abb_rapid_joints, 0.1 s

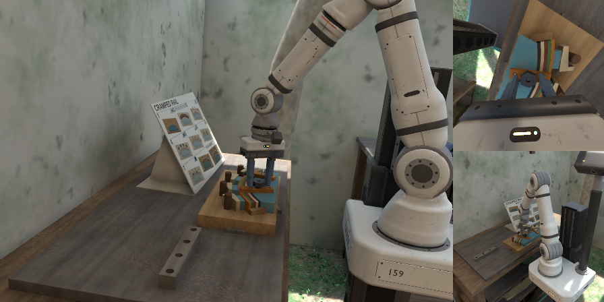R joints 107 15 129 0 36 -140, -52 -373 116, 0 -1 -100, 56 -83 0, 43. Torso joints 469. Base. Camera 963 -255 457, -95 -20 -25, -23 97 7
MoveAbsJ [106.6,14.9,129.0,-0.2,35.8,-140.2], vmax, fine, tool0;
g_MoveTo 43.3;
Set_torso [469.0];
Set_base [0.0,0.0,0.0];

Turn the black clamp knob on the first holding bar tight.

g_MoveTo 3.3;
